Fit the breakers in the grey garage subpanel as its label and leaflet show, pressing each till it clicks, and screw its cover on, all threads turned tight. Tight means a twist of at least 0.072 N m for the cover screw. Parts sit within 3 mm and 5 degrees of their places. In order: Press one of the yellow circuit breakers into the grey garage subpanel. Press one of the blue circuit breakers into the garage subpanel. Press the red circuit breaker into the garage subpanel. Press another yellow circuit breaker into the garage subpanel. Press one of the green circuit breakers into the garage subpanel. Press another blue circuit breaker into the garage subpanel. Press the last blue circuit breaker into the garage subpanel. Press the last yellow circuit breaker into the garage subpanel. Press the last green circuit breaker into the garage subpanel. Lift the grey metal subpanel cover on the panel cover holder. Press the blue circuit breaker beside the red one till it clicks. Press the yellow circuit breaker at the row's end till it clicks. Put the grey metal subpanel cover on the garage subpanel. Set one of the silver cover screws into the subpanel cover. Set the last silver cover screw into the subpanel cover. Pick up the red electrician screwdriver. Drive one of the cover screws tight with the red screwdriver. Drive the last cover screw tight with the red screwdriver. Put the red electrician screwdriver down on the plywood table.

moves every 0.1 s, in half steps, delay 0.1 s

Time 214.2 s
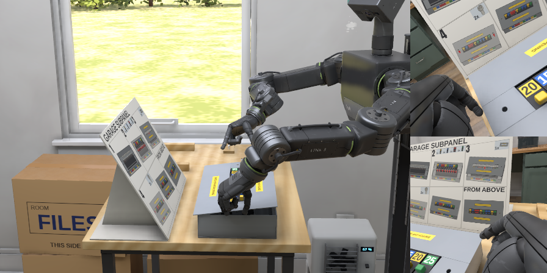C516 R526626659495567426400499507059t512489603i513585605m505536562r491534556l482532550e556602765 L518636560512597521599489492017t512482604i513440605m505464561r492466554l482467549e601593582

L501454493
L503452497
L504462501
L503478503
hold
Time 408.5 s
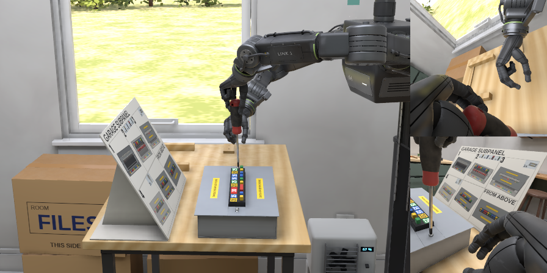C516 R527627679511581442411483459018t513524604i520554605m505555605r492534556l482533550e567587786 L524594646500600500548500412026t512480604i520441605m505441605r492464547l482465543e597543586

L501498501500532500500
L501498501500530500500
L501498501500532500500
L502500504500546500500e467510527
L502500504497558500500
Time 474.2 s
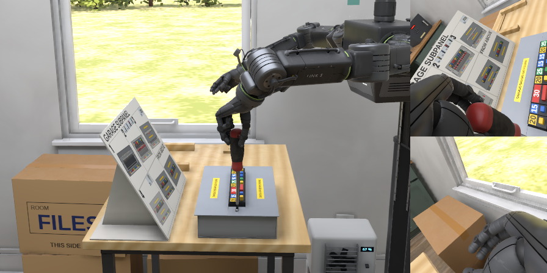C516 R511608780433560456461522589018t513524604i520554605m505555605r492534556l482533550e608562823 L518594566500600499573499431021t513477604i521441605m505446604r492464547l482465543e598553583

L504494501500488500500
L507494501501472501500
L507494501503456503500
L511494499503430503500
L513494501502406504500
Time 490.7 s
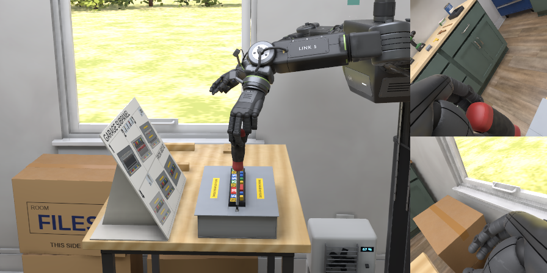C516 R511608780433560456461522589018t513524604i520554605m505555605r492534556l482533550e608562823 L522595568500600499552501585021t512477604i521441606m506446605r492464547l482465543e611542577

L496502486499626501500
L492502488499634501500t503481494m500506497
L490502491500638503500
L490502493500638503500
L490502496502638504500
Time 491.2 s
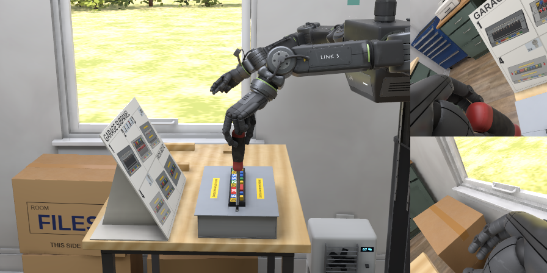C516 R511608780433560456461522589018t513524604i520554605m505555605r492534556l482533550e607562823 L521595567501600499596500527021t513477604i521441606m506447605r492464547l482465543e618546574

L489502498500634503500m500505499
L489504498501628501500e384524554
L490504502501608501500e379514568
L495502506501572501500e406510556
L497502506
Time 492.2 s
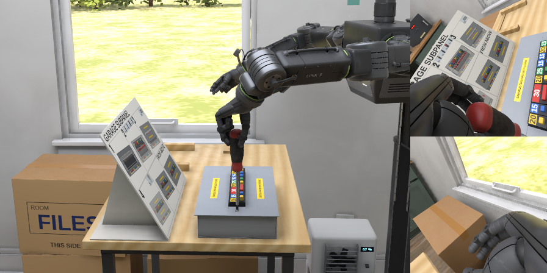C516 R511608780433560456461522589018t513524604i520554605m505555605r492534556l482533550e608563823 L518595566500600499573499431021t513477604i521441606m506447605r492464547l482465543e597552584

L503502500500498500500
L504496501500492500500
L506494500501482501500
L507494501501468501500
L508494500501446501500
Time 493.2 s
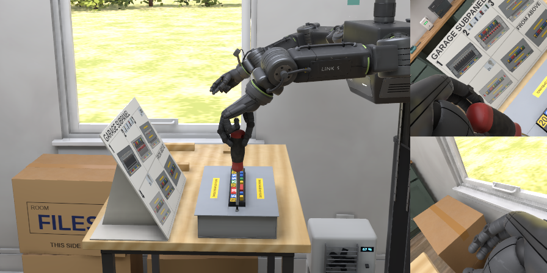C516 R511608780433560456461522589018t513524604i520554605m505555605r492534556l482533550e608562823 L520594565501600498599499489021t513477604i521441606m506447605r492464547l482465543e617546574

L510496509500376506500e504482501
L509496508499376504500e481476512
L509496508499374504500e459474522
L508496510500374503500e437468534
L506500508500394500500
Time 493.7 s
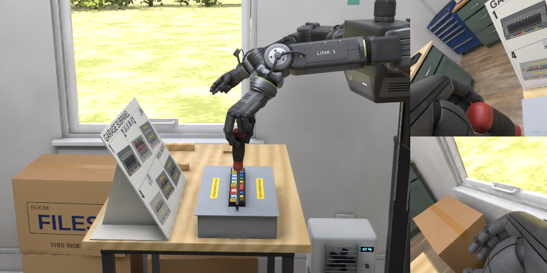C516 R511608780433560456461522589018t513524604i520554605m505555605r492534556l482533550e607562823 L522594567500600499575501566021t513477604i521441606m506447605r492464547l482465543e615542576

L503504506
L501506501499488499500
L501506496497546500500
L499504489497592500500
L496504486497620500500
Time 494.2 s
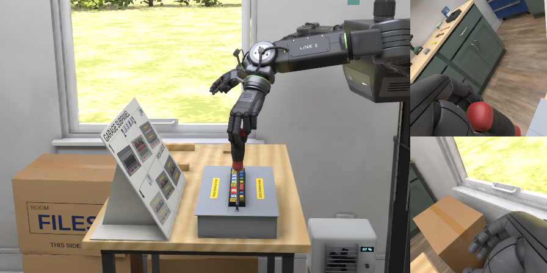C516 R511608780433560456461522589018t513524604i520554605m505555605r492534556l482533550e607562823 L522594568500600499554501584021t513477604i521441606m506447605r492464547l482465543e611541578

L494504486499632501500
L491504489499638501500
L491504492500638503500
L488504495500638503500
L490504496503636503500
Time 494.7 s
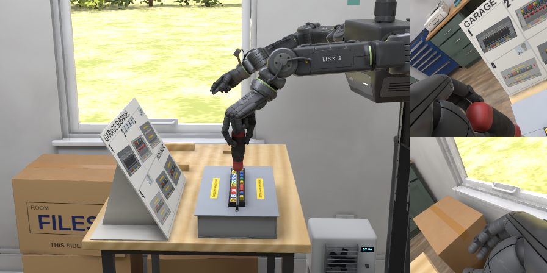C516 R511608780433560456461522589018t513524604i520554605m505555605r492534556l482533550e607562823 L521594567501600499599500514021t513477604i521441606m506447605r492464547l482465543e618547574

L489506498501630501500
L490506499503618500500
L493506505501584501500
hold
hold
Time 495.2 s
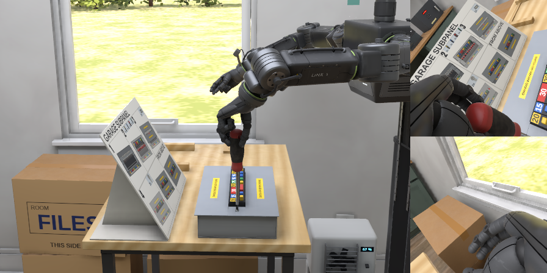C516 R511608780433560456461522589018t513524604i520554605m505555605r492534556l482533550e607562823 L518595565501600499578499438021t513477604i521441606m506447605r492464547l482465543e601552581

L504504501500508500500
hold
hold
L501504501
L501502501500500500500
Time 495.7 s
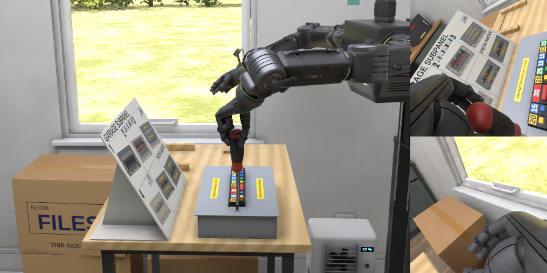C516 R511608780433560456461522589018t513524604i520554605m505555605r492534556l482533550e607562823 L518595566500600499573499431021t513477604i521441606m506447605r492464547l482465543e598553584

L504498501500494500500
L506494500500486500500e519492485
L506494500501472501500
L508494500503454503500
L510494501502428504500t502481494m500506497e579480455
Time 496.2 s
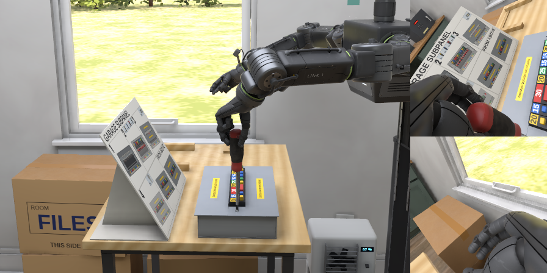C516 R511608780433560456461522589018t513524604i520554605m505555605r492534556l482533550e608562823 L518594566500600499579499438021t513477604i521441606m506447605r492464547l482465543e603552580

L513494501502404504500e590472457
L514494502502388504500
L514496505502380504500
L513496506500378506500
L510496507500378506500
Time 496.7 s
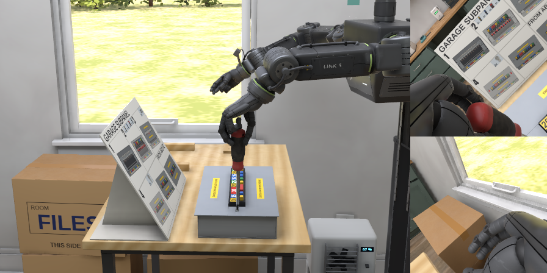C516 R511608780433560456461522589018t513524604i520554605m505555605r492534556l482533550e608562823 L521594566501600499600499501021t513477604i521441606m506447605r492464547l482465543e618546574

L510496507500376506500
L509496508500376503500
L508496510500374503500
L508498510499384501500
L505504507499420501500
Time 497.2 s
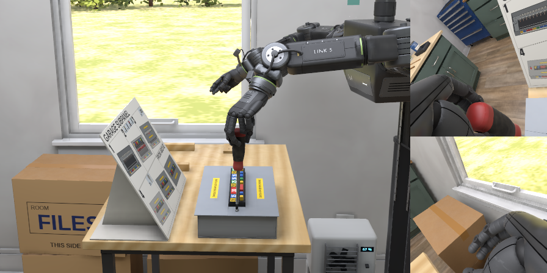C516 R511608780433560456461522589018t513524604i520554605m505555605r492534556l482533550e607562823 L522594567500600500567500574021t513477604i521441606m506447605r492464547l482465543e613542577

L503506503499466499500
L503506497499518499500
L503504494499554499500
L501504493499560499500
L501502493500554500500
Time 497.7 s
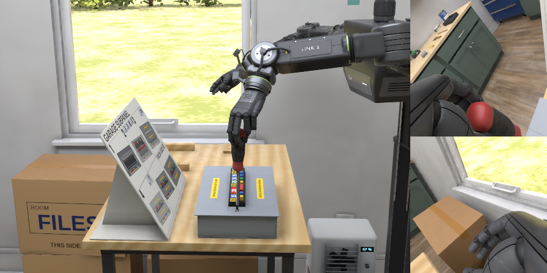C516 R511608780433560456461522589018t513524604i520554605m505555605r492534556l482533550e608562823 L522595568500600499557501582021t513477604i521441606m506447605r492464547l482465543e612542577

L500502494500542500500
L498502496500538500500
L500502497500534500500
L500502497500534500500
L501502496500534500500e513504495
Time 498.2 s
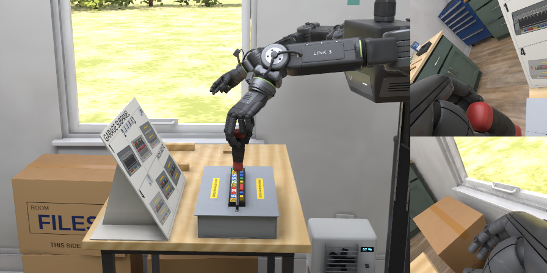C516 R511608780433560456461522589018t513524604i520554605m505555605r492534556l482533550e607562823 L522595567500600498580501560021t513477604i521441606m506447605r492464547l482465543e616545575

L501502496500534500500
L500502497500534500500
L498502496500532500500
L498502496500532500500
L498502496500538500500
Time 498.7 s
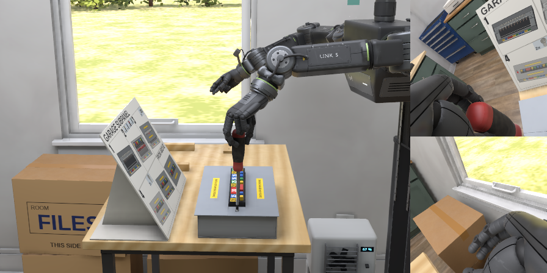C516 R511608780433560456461522589018t513524604i520554605m505555605r492534556l482533550e607562823 L521595566499600498592501539021t513477604i521441606m506447605r492464547l482465543e619546574

L497502497501556499500
L499504499501568499500
L499504499501558499500
hold
hold
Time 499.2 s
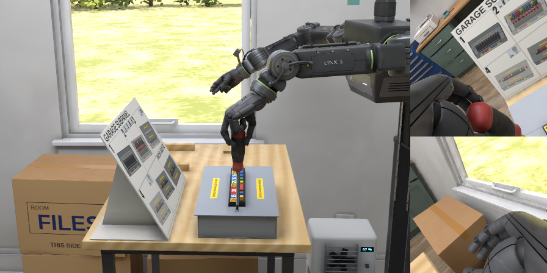C516 R511608780433560456461522589018t513524604i520554605m505555605r492534556l482533550e607562823 L521595566500600499600500505021t513477604i521441606m506447605r492464547l482465543e618548573

hold
hold
hold
L499504499500528500500
L496502499501558501500
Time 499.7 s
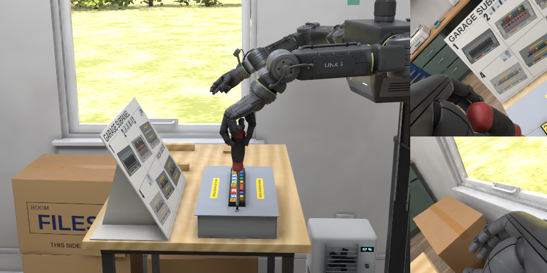C516 R511608780433560456461522589018t513524604i520554605m505555605r492534556l482533550e607562823 L520595566500600499600500500021t513477604i521441606m506447605r492464547l482465543e618548573

L494504500501582501500
L493504502501592501500e431514529
L493504502501594499500
L493504502499590499500
L494504503500566500500
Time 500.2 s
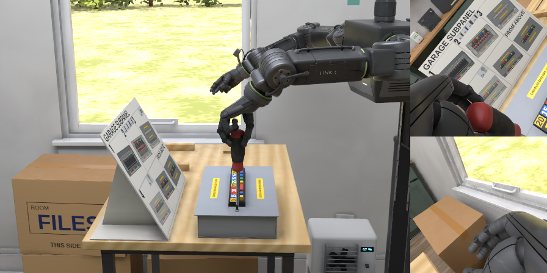C516 R511608780433560456461522589018t513524604i520554605m505555605r492534556l482533550e607562823 L519595566500600499589499455021t513477604i521441606m506447605r492464547l482465543e609551577

L499504504500540500500
hold
hold
hold
hold
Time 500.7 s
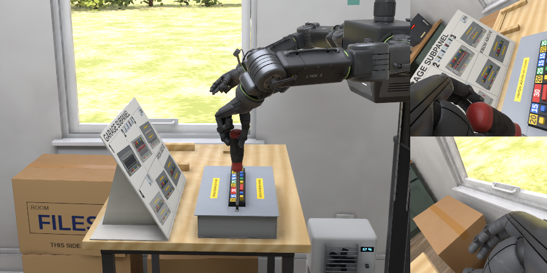C516 R511608780433560456461522589018t513524604i520554605m505555605r492534556l482533550e608562823 L518595566500600499573499431021t513477604i521441606m506447605r492464547l482465543e598552584

L501498501500494500500t501481494m500505498
L503494500500488500500
L506494500501472501500
L508494500503456503500
L510494501503430503500
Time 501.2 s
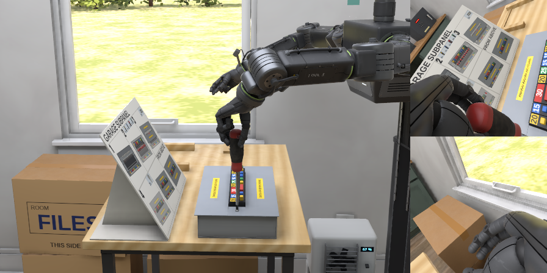C516 R511608780433560456461522589018t513524604i520554605m505555605r492534556l482533550e608562823 L518595566500600499578499438021t512477604i521441606m506446605r492464547l482465543e601552582

L513494501502406504500
L513494501502390504500e583474465
L513494504500382506500e567468477
L512494505500378506500e542466489
L512496508500376506500e517470499
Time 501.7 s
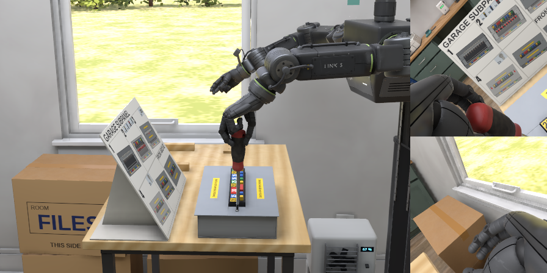C516 R511608780433560456461522589018t513524604i520554605m505555605r492534556l482533550e608562823 L520594565500600498600499499021t512477604i521441606m506446605r492464547l482465543e616548574

L510496509502376504500e489470509
L509496508500376503500e465480517
L508498510499376501500
L506498508499382501500
L503502508499416501500
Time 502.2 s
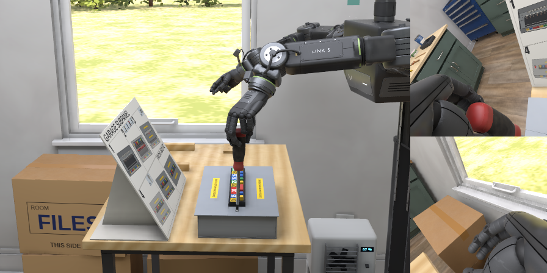C516 R511608780433560456461522589018t513524604i520554605m505555605r492534556l482533550e607562823 L522594567500600500563500578021t512477604i521441606m506446605r492464547l482465543e613543576

L504506504499460499500
L504506498499512499500
L503504494499552499500
L501504493500562500500
L501502493500554500500
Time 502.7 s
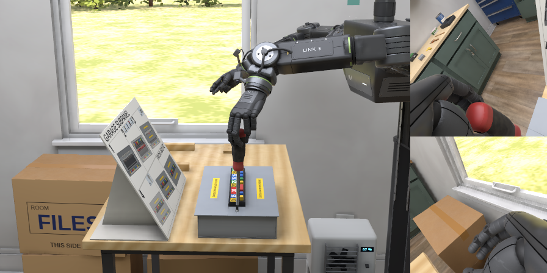C516 R511608780433560456461522589018t513524604i520554605m505555605r492534556l482533550e608562823 L522595567500600499564501577021t512477604i521441606m506447605r492464547l482465543e613544576

L500502494500544500500t504481494i497516495
L498502496500538500500e518506492
L498502496500536500500
L501502496500534500500
L501502496500532500500
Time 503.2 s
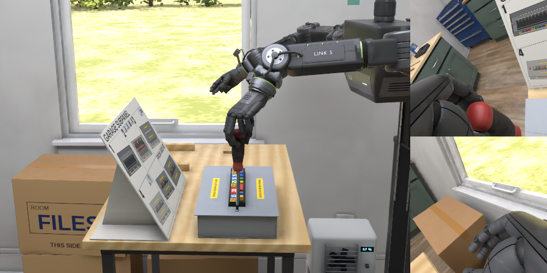C516 R511608780433560456461522589018t513524604i520554605m505555605r492534556l482533550e607562823 L522595567499600499582501557021t513477604i521441606m506447605r492464547l482465543e617545574

L501502496500532500500
L500502497500534500500
L500502497500534500500
L500502497500534500500
L500502497500536500500
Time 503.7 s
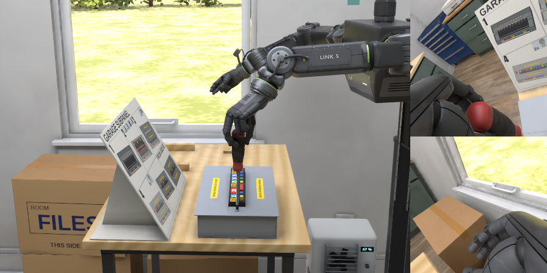C516 R511608780433560456461522589018t513524604i520554605m505555605r492534556l482533550e607562823 L521595566499600499592501539021t513477604i521441606m506447605r492464547l482465543e619546573

L497504497500554500500
L497504497501568499500e487510502
L497504497501560499500
L497504497500538500500
hold
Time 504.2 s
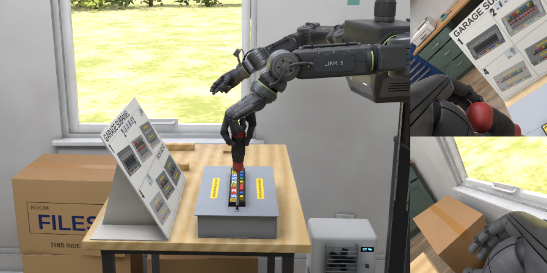C516 R511608780433560456461522589018t513524604i520554605m505555605r492534556l482533550e607562823 L520595566500600499600500503021t514477604i521441606m506447604r492464547l482465543e618548573

hold
hold
hold
L500504500500530500500
L497502500500558500500
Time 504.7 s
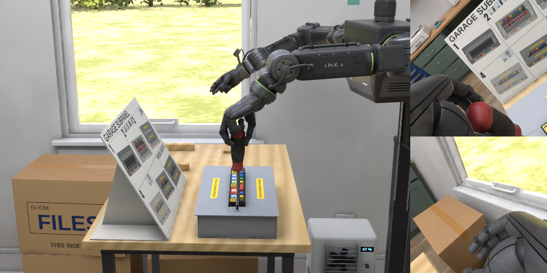C516 R511608780433560456461522589018t513524604i520554605m505555605r492534556l482533550e607562823 L520595566500600499600500498021t514477604i521441606m506447604r492464547l482465543e617549574

L494504500500582500500
L493504502503590500500
L493504502501594499500
L493504502501590499500t501481494
L496504504500568500500
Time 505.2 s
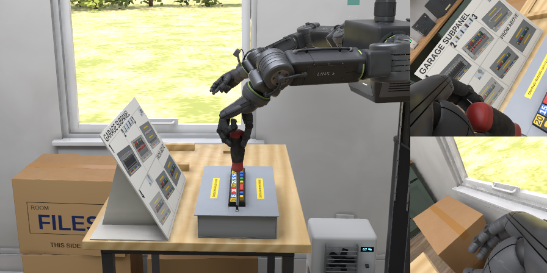C516 R511608780433560456461522589018t513524604i520554605m505555605r492534556l482533550e607562823 L519595566501600499587499450021t514477604i521441605m506447604r492464547l482465543e609552577

hold
hold
hold
hold
hold
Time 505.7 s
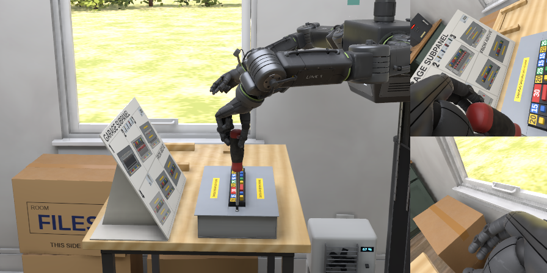C516 R511608780433560456461522589018t513524604i520554605m505555605r492534556l482533550e608562823 L518595566500600499573499431021t513477604i522441605m506447604r492464547l482465543e598553583

hold
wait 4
L503502500
L503498500500496500500
L503494500501488501500
L506494500501474501500e538490475
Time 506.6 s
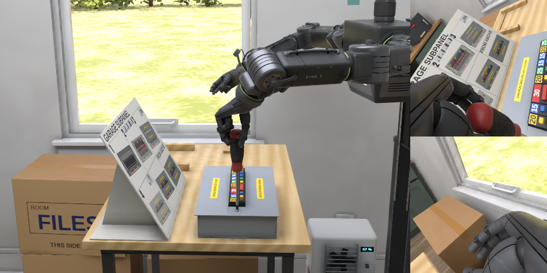C516 R511608780433560456461522589018t513524604i520554605m505555605r492534556l482533550e608562823 L518595566500600499573499432021t513477604i522441605m506447605r492464547l482465543e598553583

L508494500503456503500
L510494501501430501500
L513496501502406504500
L514496502502390504500e582476463
L513496504500382506500e567468477
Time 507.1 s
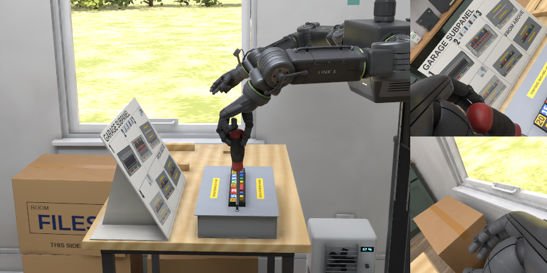C516 R511608780433560456461522589018t513524604i520554605m505555605r492534556l482533550e608562823 L520594565501600498597499474021t512477604i522441605m506447605r492464547l482465543e614550575

L513496506502378507500
L512496508500376506500
L512496508502376504500
L509496508500376503500
L508496510500376503500e443468530
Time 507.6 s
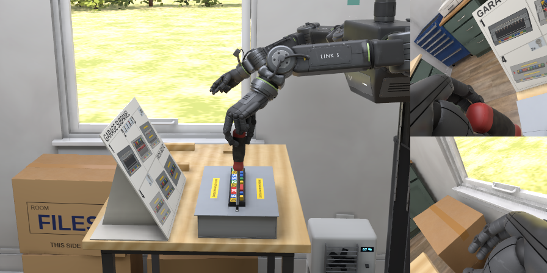C516 R511608780433560456461522589018t513524604i520554605m505555605r492534556l482533550e608562823 L522594567500600500585500553021t512477604i522441605m506447605r492464547l482465543e618545574

L505498510499382501500t504481494
L505502507499416501500
L503506503499458499500
L503506497499512499500
L501504493499554499500
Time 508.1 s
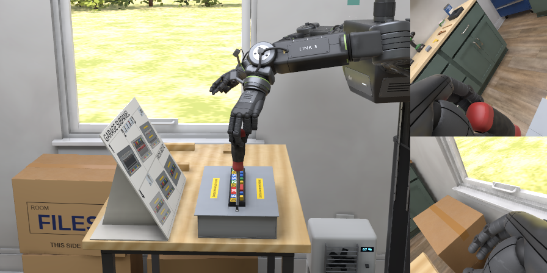C516 R511608780433560456461522589018t513524604i520554605m505555605r492534556l482533550e608562823 L522595568500600499550501587021t513478604i522441605m506447604r492464547l482465543e610541578

L501504490499582499500
L498502490500592500500e546518477
L497502492499580501500m500504499
L498502493499560501500
L497502494499546501500
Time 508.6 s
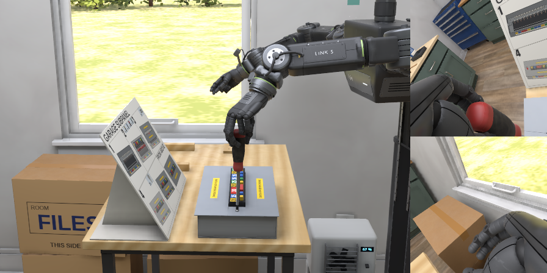C516 R511608780433560456461522589018t513524604i520554605m505555605r492534556l482533550e607562823 L522595567500600499584501554021t514478604i521441605m506447605r492464547l482465543e617544575

L498502496500538500500
L498502496500536500500
L500502497500538500500
L500504497501554499500
L497504497501568499500
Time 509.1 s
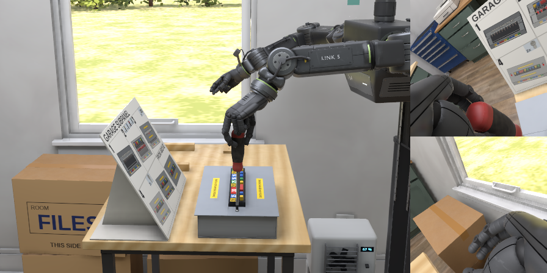C516 R511608780433560456461522589018t513524604i520554605m505555605r492534556l482533550e607562823 L521595566499600498595501530021t514478604i521441605m506447605r492464547l482465543e619546574

L497504497501558499500
hold
hold
hold
Lt501481494m500503499
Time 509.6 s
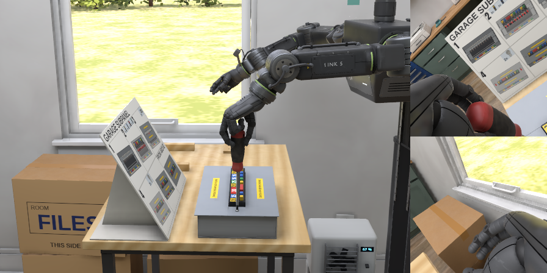C516 R511608780433560456461522589018t513524604i520554605m505555605r492534556l482533550e607562823 L520595566500600499600500501021t514478604i521441605m506447605r492464547l482465543e618548574

L503504500500502500500
hold
hold
L500504497500530500500
L499504499501558501500
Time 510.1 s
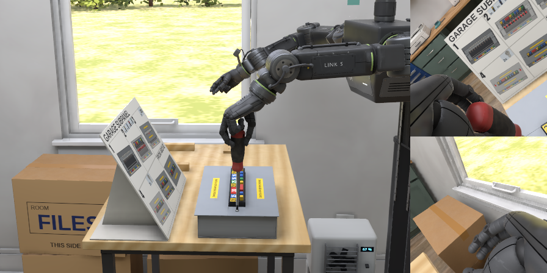C516 R511608780433560456461522589018t513524604i520554605m505555605r492534556l482533550e607562823 L520595566500600499600500498021t513478604i521441605m506447605r492464547l482465543e617548574

L494504500501582501500
L493504502503590500500
L492504500501594499500
L493504502501590499500
L496504504500568500500
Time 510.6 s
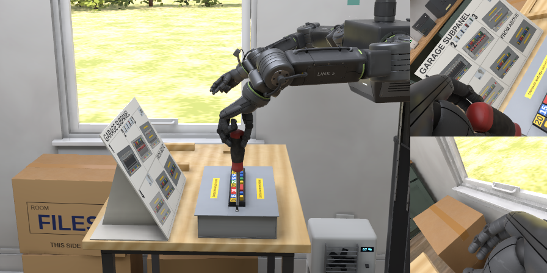C516 R511608780433560456461522589018t513524604i520554605m505555605r492534556l482533550e607562823 L519595566501600499583499445021t514478604i521441605m506447605r492464547l482465543e604552579

hold
Lt499480494
L504504501500508500500
hold
hold
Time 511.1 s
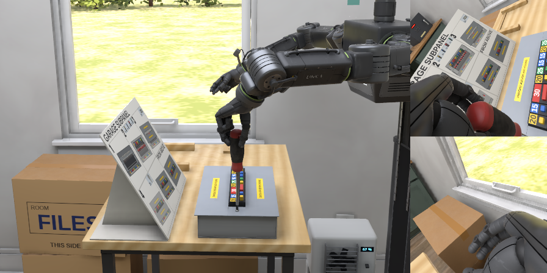C516 R511608780433560456461522589018t513524604i520554605m505555605r492534556l482533550e608562823 L518595566500600499573499432021t515478604i521441605m505448605r492464547l482465543e598553583

hold
L501500501501496501500t498480494
L504496501501488501500e518490486
L506494500501474501500
L509494502501458501500
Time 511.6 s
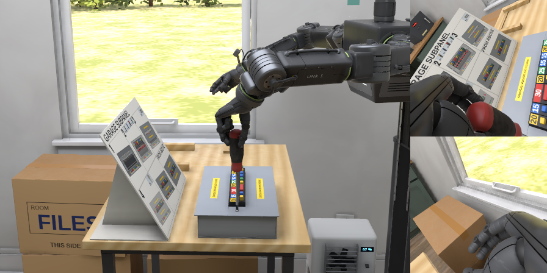C516 R511608780433560456461522589018t513524604i520554605m505555605r492534556l482533550e608562823 L518595566500600499576499436021t514478605i521441605m506447605r492464547l482465543e601552582

L510496501501430501500
L513494501502406504500
L514494502502388504500e586472465
L513494504502382507500t503481494m500505498e567466477
L512496505502378507500
